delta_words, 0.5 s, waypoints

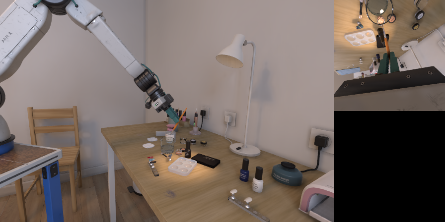R 47 162 739, 64 76 -12, 34 -15 93, 6. Camera 1079, 0 17 99, 100 -2 0

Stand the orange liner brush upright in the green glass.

R left 18 down 55 away 14 ccw 1 open 1
